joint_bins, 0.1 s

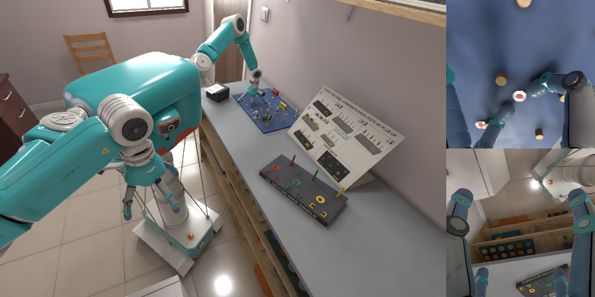R joints 81 70 -43 124 113 -109 -12, 339 -248 324, 0 0 -100, 0 100 0, 126, tips 0 -73 123, 72 0 123, 0 72 123, -72 0 123. L joints 52 116 -121 95 -47 28 -105, 109 700 8, -1 0 -100, 50 -87 0, 25, tips 0 19 111, 95 0 109, 0 -19 111, -93 0 111. Torso joints 427. Base. Camera 629 -386 745, -40 59 -70, 82 57 2

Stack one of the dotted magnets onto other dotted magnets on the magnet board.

128 128 128 128 128 128 128 255 128 128 128 128 128 128 128 128 128 128 128 128 128 128 128 128 128 128 128 50 128 128 128 128 128 128 128 128 128 128 128 128 128 128 128 128
